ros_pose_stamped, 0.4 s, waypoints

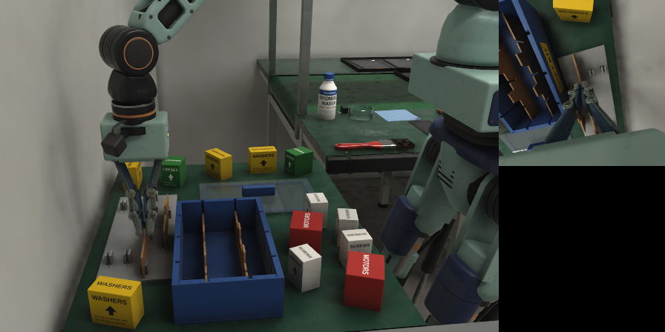R 628 122 827, 0 0 -100, 100 1 0, 2. Camera 530 823 1217, -10 -92 -39, -99 11 0
pose: {position: {x: 0.6284, y: 0.1223, z: 0.8271}, orientation: {x: 0.704, y: 0.710, z: 0.001, w: 0.000}}
gripper: {position: 0.0025}

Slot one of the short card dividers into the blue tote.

pose: {position: {x: 0.6284, y: 0.1223, z: 0.8333}, orientation: {x: 0.704, y: 0.710, z: 0.002, w: 0.001}}
gripper: {position: 0.0000}
